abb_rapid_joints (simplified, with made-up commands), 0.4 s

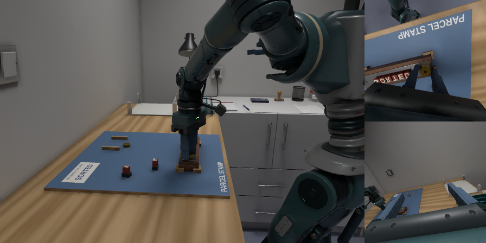R joints 26 18 -20 139 -126 62 1, 399 -2 318, 49 87 -7, 87 -49 -4, 110. L joints 60 127 -94 137 -99 58 -139, 155 455 59, 1 0 -100, -48 88 0, 32. Torso joints 456. Base. Camera -451 830 363, 83 -48 -29, -50 -87 1
T_ROB_R: MoveAbsJ [25.6,17.8,-20.0,138.9,-126.2,62.4,1.0], v10, fine, tool0;
T_ROB_R: g_MoveTo 110.0;
T_ROB_L: MoveAbsJ [60.4,127.0,-93.7,137.2,-98.9,58.0,-139.2], v10, fine, tool0;
T_ROB_L: g_MoveTo 31.7;
Set_torso [456.4];
Set_base [0.0,0.0,0.0];

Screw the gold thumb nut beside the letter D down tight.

T_ROB_R: MoveAbsJ [25.8,17.8,-20.0,138.9,-126.2,62.5,1.1], v10, fine, tool0;
T_ROB_L: MoveAbsJ [63.7,127.2,-95.5,137.1,-99.0,60.2,-88.7], v40, fine, tool0;
Set_torso [455.5];
Set_base [0.0,-0.1,0.0];
